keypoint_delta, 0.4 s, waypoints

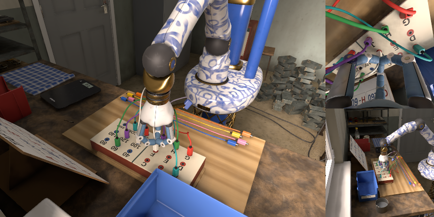R -6 432 442, -1 100 0, -12 0 -99, 1, tips 0 -8 132, 6 4 131, -8 7 133. Base. Camera 521, 2 58 82, 100 -3 0

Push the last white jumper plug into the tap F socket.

R500516499500500497501500506t500508495i493496495m511492491 B500500500
